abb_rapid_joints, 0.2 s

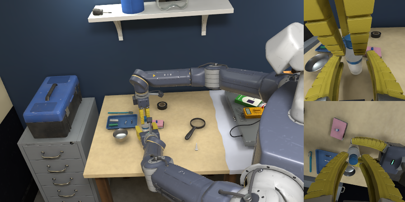R joints 65 36 -67 67 -145 107 133, 708 -344 119, 1 0 -100, -64 77 0, 35. L joints 58 -19 -109 33 -45 -18 -42, 710 -346 56, 65 -69 -31, -73 -68 0, 67. Camera 32 597 1054, 45 -68 -58, -86 -50 -8
T_ROB_R: MoveAbsJ [65.2,35.9,-67.5,66.6,-145.1,107.0,133.3], vmax, fine, tool0;
T_ROB_R: g_MoveTo 34.6;
T_ROB_L: MoveAbsJ [58.1,-19.5,-108.8,32.6,-45.3,-18.4,-41.9], vmax, fine, tool0;
T_ROB_L: g_MoveTo 66.6;

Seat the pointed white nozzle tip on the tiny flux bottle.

T_ROB_R: MoveAbsJ [65.7,35.9,-67.3,66.7,-145.4,107.9,134.9], vmax, fine, tool0;
T_ROB_R: g_MoveTo 34.2;
T_ROB_L: MoveAbsJ [59.1,-17.7,-109.8,37.0,-38.6,-20.8,-46.2], vmax, fine, tool0;
T_ROB_L: g_MoveTo 66.1;
